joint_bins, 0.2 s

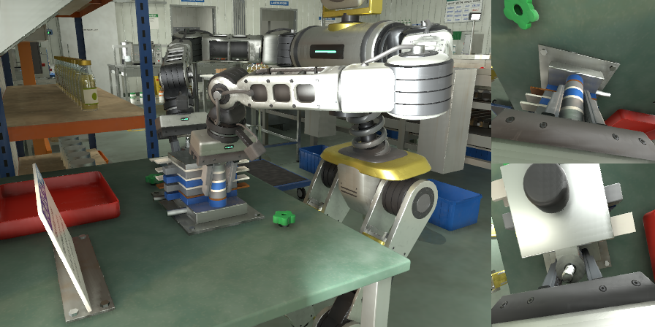R joints 95 37 -106 102 -80 58 -26, 441 -69 67, 2 34 -94, 100 -4 0, 33. L joints 80 39 -87 99 93 -71 -35, 447 85 66, -2 -34 -94, 100 -4 0, 33. Torso joints 382. Base. Camera 779 773 328, -48 -83 -27, -86 50 -1

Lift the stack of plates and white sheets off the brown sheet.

129 129 129 129 129 129 129 52 129 128 129 129 129 127 129 54 128 128 128 128
